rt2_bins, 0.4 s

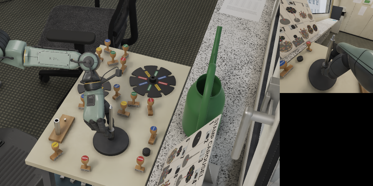R 603 81 794, 40 11 -91, 23 -97 -1, 9, tips 18 37 148, 21 76 150, 8 54 76, -13 52 68. Camera 1156 -827 2032, -31 64 -70, 88 47 4

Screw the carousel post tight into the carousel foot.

0 128 129 128 128 127 32 255 128 128 128 128 128 128 128 128 128 128 128 128
